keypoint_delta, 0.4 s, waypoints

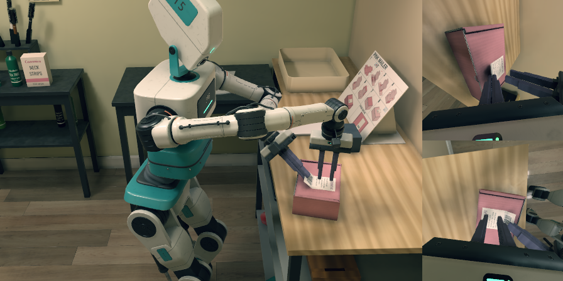R 365 903 1237, 1 100 6, -97 -1 26, 27. L 307 928 1278, 65 60 -46, 61 -78 -16, 0. Base. Camera 1031, -1 52 85, 100 3 0

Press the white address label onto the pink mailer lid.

R509544529494500486494500486 L500499499507491499491511503 B500500500
